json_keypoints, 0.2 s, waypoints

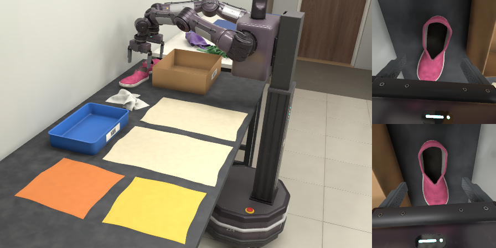R 685 -151 106, 6 0 -100, 99 8 6, 110. L 664 43 107, 6 0 -100, -99 9 -6, 110. Base. Camera -342 1964 845, 31 -84 -45, -93 -37 6
{"right": {"points": [677.9, -151.2, 225.7, 620.3, -156.2, 102.1, 749.6, -145.3, 109.7]}, "left": {"points": [657.5, 42.3, 226.4, 599.8, 48.4, 102.8, 729.1, 36.9, 110.3]}, "base": [0.0, 0.0, 0.000]}

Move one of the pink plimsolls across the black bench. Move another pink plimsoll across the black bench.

{"right": {"points": [682.8, -149.9, 214.1, 623.9, -155.6, 91.1, 753.2, -143.5, 97.3]}, "left": {"points": [661.1, 41.1, 214.7, 603.5, 47.1, 91.1, 732.8, 35.3, 98.6]}, "base": [-0.1, 0.1, 0.000]}
